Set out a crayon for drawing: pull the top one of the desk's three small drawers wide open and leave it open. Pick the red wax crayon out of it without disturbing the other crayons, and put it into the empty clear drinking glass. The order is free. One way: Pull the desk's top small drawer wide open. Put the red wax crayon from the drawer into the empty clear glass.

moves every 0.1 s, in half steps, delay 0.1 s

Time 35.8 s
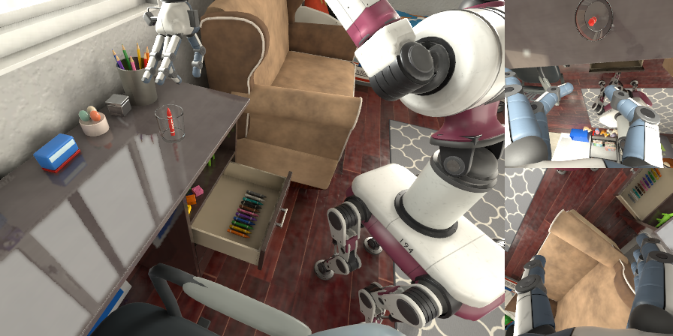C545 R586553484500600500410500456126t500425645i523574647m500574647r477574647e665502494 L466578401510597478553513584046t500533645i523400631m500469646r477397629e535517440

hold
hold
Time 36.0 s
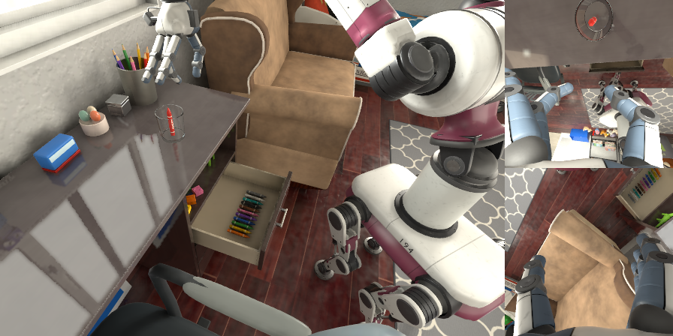C545 R586553484500600500410500456126t500425645i523574647m500574647r477574647e665502494 L466578401510597478553513584046t500533645i523400631m500469646r477397629e535517440

hold
hold
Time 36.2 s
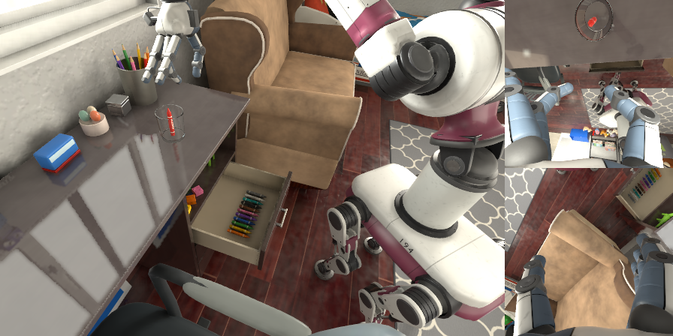C545 R586553484500600500410500456126t500425645i523574647m500574647r477574647e665502494 L466578401510597478553513584046t500533645i523400631m500469646r477397629e535517440

hold
hold
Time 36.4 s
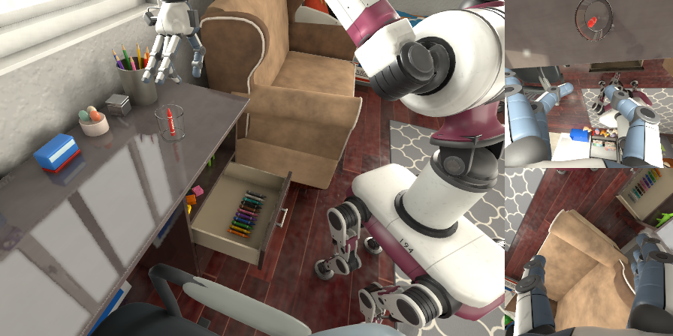C545 R586553484500600500410500456126t500425645i523574647m500574647r477574647e665502494 L466578401510597478553513584046t500533645i523400631m500469646r477397629e535517440

hold
hold
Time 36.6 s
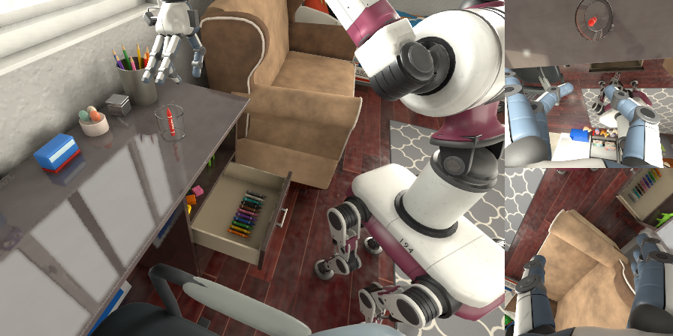C545 R586553484500600500410500456126t500425645i523574647m500574647r477574647e665502494 L466578401510597478553513584046t500533645i523400631m500469646r477397629e535517440

hold
hold
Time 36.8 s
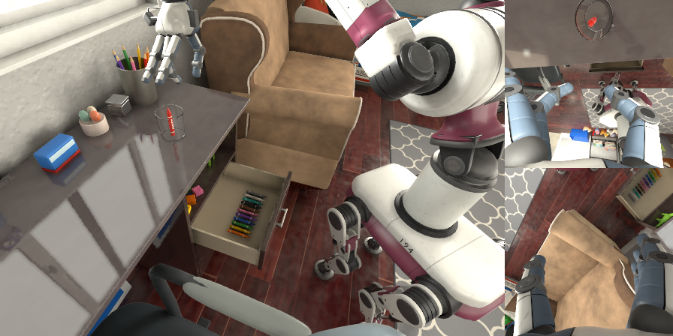C545 R586553484500600500410500456126t500425645i523574647m500574647r477574647e665502494 L466578401510597478553513584046t500533645i523400631m500469646r477397629e535517440

hold
hold
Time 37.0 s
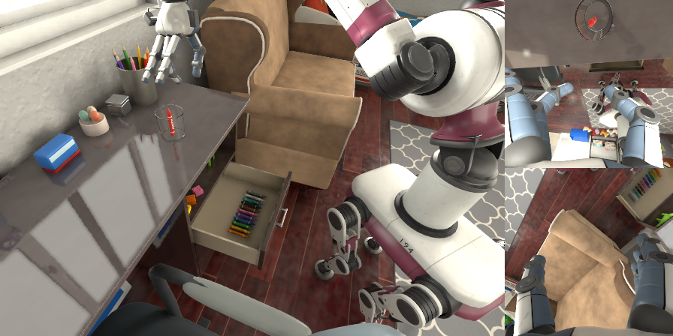C545 R586553484500600500410500456126t500425645i523574647m500574647r477574647e665502494 L466578401510597478553513584046t500533645i523400631m500469646r477397629e535517440

hold
hold
